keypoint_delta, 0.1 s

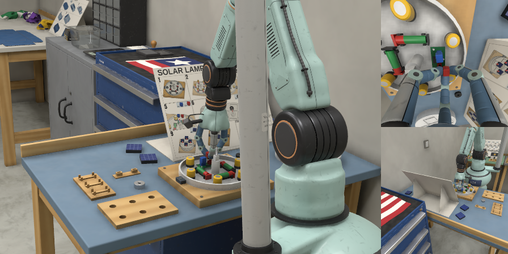R 86 590 1415, -3 99 10, -2 -10 99, 7, tips 0 -10 145, 12 10 146, -7 5 145. Base. Camera 655, 1 34 94, 100 -4 0

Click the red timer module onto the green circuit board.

R511499492493499506492501493t500508495i486489492m512491492 B500500500
